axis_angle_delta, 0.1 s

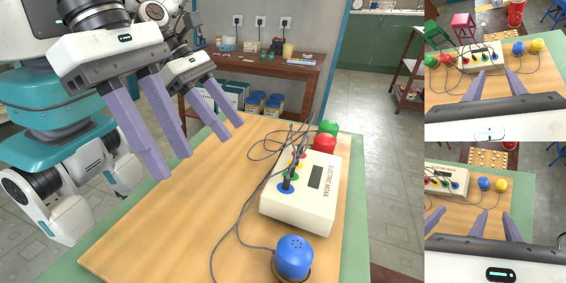R 518 -210 1014, 44 -3 -90, -6 -100 0, 40. L 527 -9 963, 69 -5 -72, -6 -100 1, 55. Base. Camera 677 -427 1204, -35 77 -53, 91 41 -1

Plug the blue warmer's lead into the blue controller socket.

right position: 0.0 0.0 0.0
left position: -1.3 0.1 1.3; rotation: 0.07 1.00 -0.01 3.2; gripper: 7.0
base: 0.0 0.0 0.0
